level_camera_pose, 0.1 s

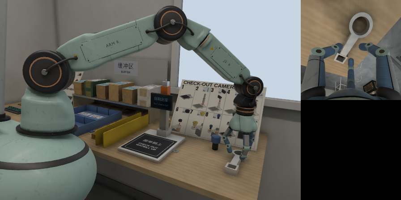R 343 363 737, 0 100 0, 83 0 -56, 48, tips 0 -32 147, 27 16 146, -28 16 147. Base. Camera 420, 1 23 97, 100 -3 0
R586591434500600500583500444048t500500500i500500500m500500500 B500500500

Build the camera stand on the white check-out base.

R586592434500600500583500444048t500500501i500501501
